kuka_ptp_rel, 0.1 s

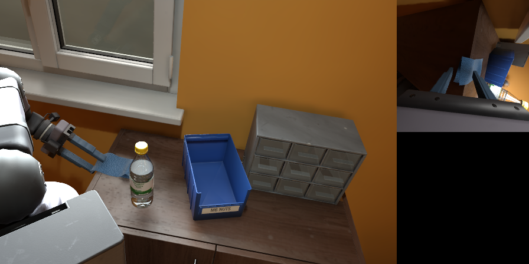R joints 9 85 56 -43 84 59, 406 -242 -5, -60 -59 -54, -37 -39 84, 62. Torso joints 852. Camera -328 -14 738, 59 -52 -62, -59 -80 10

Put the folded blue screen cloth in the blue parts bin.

PTP_REL {A1 0.12, A2 0.64, A3 -0.55, A4 -0.48, A5 0.51, A6 -0.03}
